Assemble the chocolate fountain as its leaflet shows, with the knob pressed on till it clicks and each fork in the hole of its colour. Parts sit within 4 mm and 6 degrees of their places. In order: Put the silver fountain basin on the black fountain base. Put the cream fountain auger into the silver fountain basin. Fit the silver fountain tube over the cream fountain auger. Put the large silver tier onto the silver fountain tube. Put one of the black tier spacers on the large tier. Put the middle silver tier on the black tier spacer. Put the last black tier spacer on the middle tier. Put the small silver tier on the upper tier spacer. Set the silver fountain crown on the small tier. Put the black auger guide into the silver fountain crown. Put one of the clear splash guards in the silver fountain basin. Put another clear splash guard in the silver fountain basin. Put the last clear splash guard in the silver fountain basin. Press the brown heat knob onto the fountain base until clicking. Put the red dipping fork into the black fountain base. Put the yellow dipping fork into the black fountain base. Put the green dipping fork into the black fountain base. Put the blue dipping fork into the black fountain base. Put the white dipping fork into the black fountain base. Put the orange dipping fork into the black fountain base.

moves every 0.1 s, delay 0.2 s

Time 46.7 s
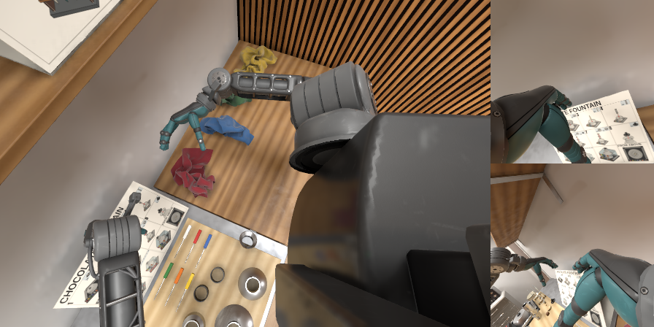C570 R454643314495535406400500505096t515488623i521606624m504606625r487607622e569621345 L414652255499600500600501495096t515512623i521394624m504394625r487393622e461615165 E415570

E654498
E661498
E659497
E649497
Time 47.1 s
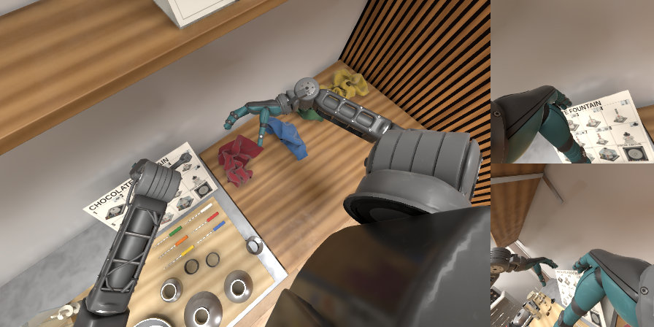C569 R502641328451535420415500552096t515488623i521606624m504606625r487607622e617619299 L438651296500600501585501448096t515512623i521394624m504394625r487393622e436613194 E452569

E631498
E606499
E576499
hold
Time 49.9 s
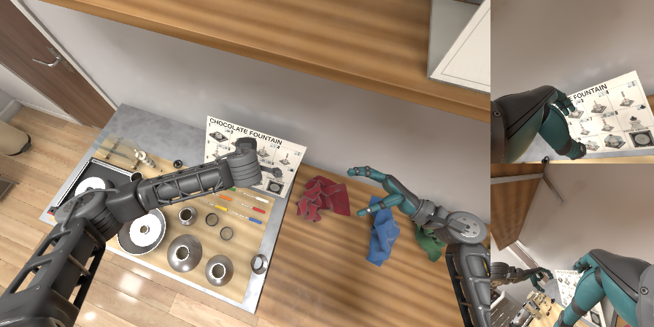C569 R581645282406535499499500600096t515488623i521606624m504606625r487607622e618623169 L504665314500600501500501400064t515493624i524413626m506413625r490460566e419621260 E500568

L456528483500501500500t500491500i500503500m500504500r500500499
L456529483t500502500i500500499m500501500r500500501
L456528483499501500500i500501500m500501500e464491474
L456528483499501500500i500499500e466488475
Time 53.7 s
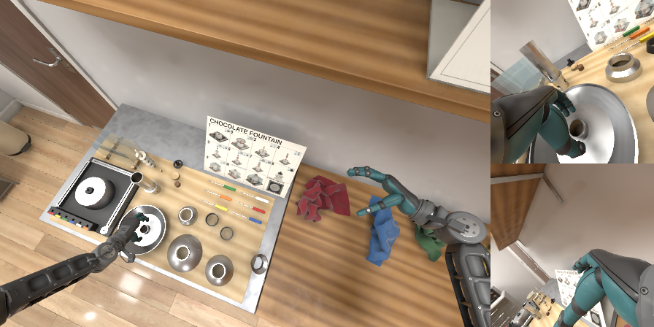C569 R580645282406535499499500600096t515488623i521606624m504606625r487607622e618623169 L393737264500600501492501400060t515490624i524416625m506416625r490460566e370608205 E500568

hold
hold
hold
hold
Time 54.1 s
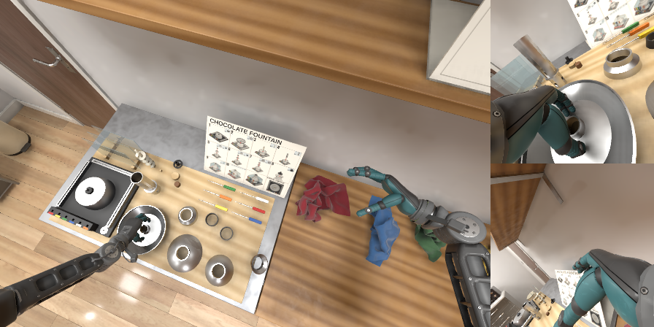C569 R580645282406535499499500600096t515488623i521606624m504606625r487607622e618623169 L393740263500600501492501400060t515490624i524416625m506416625r490460566e372611205 E500568

Lt500495500i500505500m500505500
hold
Lt500495500i500505500m500505500
Lt500496500i500505500m500505500
Lt500496500i500505500m500505500
Lt500496500i500505500m500505500
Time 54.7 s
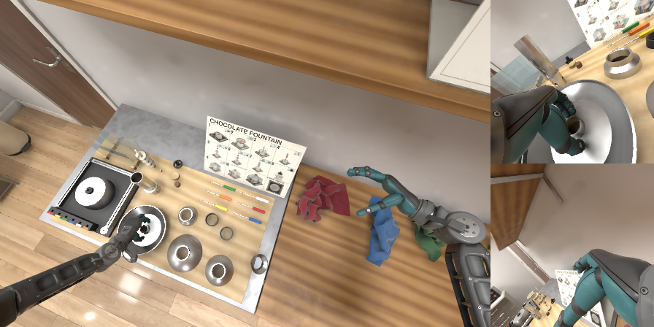C569 R580645282406535499499500600096t515488623i521606624m504606625r487607622e618623169 L393740263500600501492501400051t515486624i524420625m506420625r490460566e372611205 E500568

Lt500496500i500505500m500505500
Lt500496500i500505500m500505500
Lt500496500i500505500m500505500
Lt500496500i500506500m500501500
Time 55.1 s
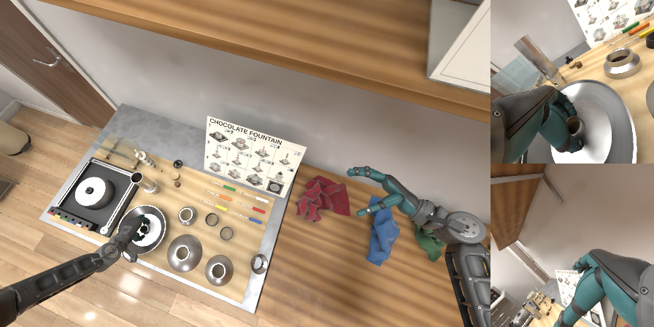C569 R580645282406535499499500600096t515488623i521606624m504606625r487607622e618623169 L393740264500600501492501400040t515482624i524426626m506426625r490460566e372611205 E500568

Lt500499500i500501500m500501500
Lt501487498i499506499m500506498r500500498
Lt502477494i498511497m500512496r500500497
hold
Lt502477494i499513497m500513496r500500497
Lr500500497
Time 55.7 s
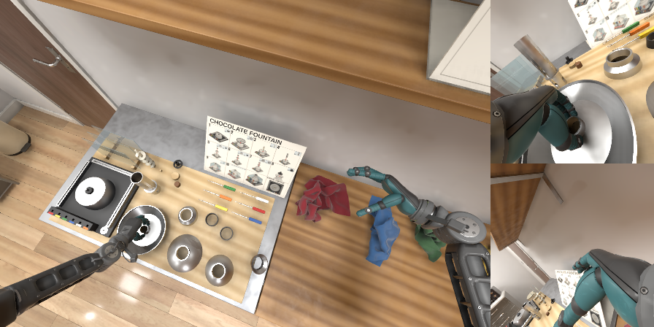C569 R580645282406535499499500600096t515488623i521606624m504606625r487607622e618623169 L393740264500600501492501400034t515479624i524430626m506429625r490460565e372611205 E500568

hold
Lt502476494r500500497
hold
L500499499t502475493i498513496m499513495r500499497
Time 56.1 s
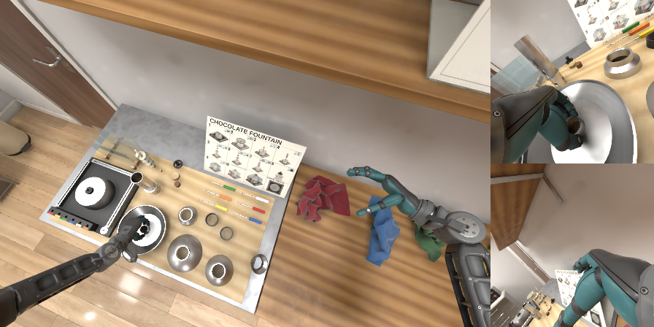C569 R580645282406535499499500600096t515488623i521606624m504606625r487607622e618623169 L393740264500600501492501400033t515478624i525431626m506430625r490460561e372611205 E500568

L500495499t502474492m499514495r500499497
L499491501t503472492i497514496
L493485506500498501500t503469490i497515495m500516494r500499498
L486481512500495500500t503468489i497516495
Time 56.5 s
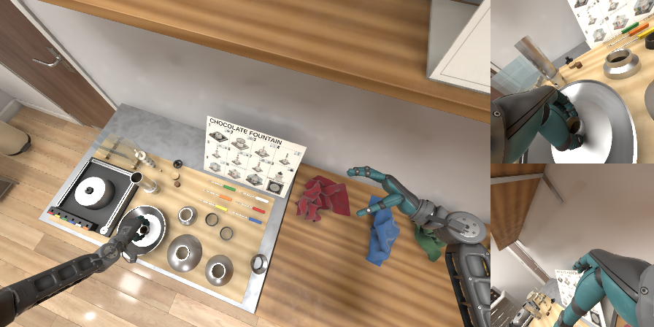C569 R581645282406535499499500600096t515488623i521606624m504606625r487607622e618623169 L393739263500600500492500400033t515478624i525431625m506430625r490459557e371610205 E500568

L477476518500492500500r500499499
L470472524500489500500r500499499
L467471526500488500500
L466471526500488500500
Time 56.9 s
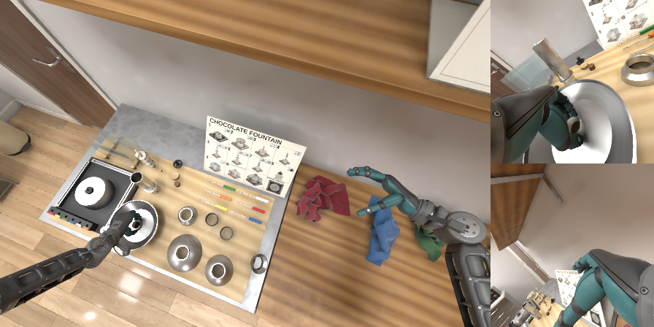C569 R581645282406535499499500600096t515488623i521606624m504606625r487607622e618623169 L386731269500600500502500400033t516478624i523431625m506430625r490458556e368604206 E500568

L466472526500488500500
L465472527500487500500
L464475527500487501500
L463478526500486501500
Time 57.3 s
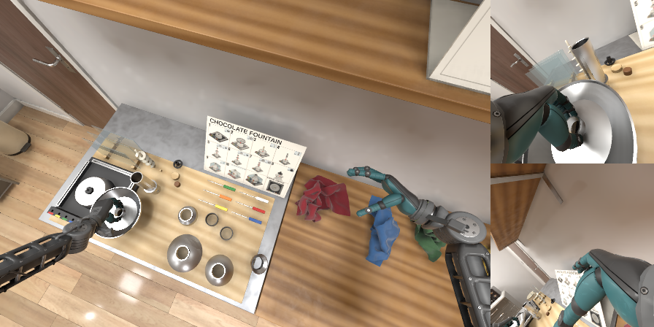C569 R581645282406535499499500600096t515488623i521606624m504606625r487607622e618623169 L371719280500600500520500402032t516478624i523431625m506430625r490457555e365595209 E500568

L460484526500485500500
L457490525501484500500e502501516
L456495525501483500500
L457497524500483500500
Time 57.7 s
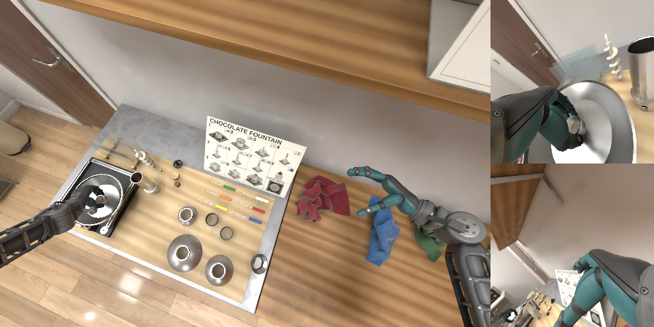C569 R580645282406535499499500600096t515488623i521606624m504606625r487607622e618623169 L354711291500600500541500409032t516478624i523431625m506430625r490457555e364591212 E500568

L461499520500485501500
L467501517500487501500
L480504510500492500500
L493505505
